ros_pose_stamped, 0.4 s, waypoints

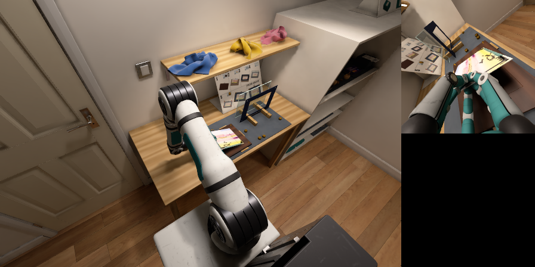R 504 -256 105, -4 -94 -34, 3 34 -94, 2, tips 0 -7 146, 9 -3 147, 6 8 145, -6 8 145, -9 -3 147. Base. Head -32 50. Camera 8 146 911, 54 -34 -77, -53 -85 0
pose: {position: {x: 0.5038, y: -0.2557, z: 0.1051}, orientation: {x: -0.024, y: -0.817, z: 0.575, w: 0.010}}
gripper: {position: 0.0017}
thumb: {thumb_x: 0.0000, thumb_y: -0.0070, thumb_z: 0.1456}
index: {index_x: 0.0089, index_y: -0.0029, index_z: 0.1471}
middle: {middle_x: 0.0057, middle_y: 0.0079, middle_z: 0.1453}
ring: {ring_x: -0.0056, ring_y: 0.0081, ring_z: 0.1454}
little: {little_x: -0.0087, little_y: -0.0027, little_z: 0.1473}
base: {forward: 0.0000, left: 0.0000, turn_left: 0.000}
head: {pan: -0.559, tilt: 0.874}

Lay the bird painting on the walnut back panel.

gripper: {position: 0.0404}
thumb: {thumb_x: 0.0000, thumb_y: -0.0262, thumb_z: 0.1465}
index: {index_x: 0.0253, index_y: -0.0083, index_z: 0.1465}
middle: {middle_x: 0.0168, middle_y: 0.0230, middle_z: 0.1470}
ring: {ring_x: -0.0176, ring_y: 0.0240, ring_z: 0.1468}
little: {little_x: -0.0259, little_y: -0.0082, little_z: 0.1469}
head: {pan: -0.557, tilt: 0.875}
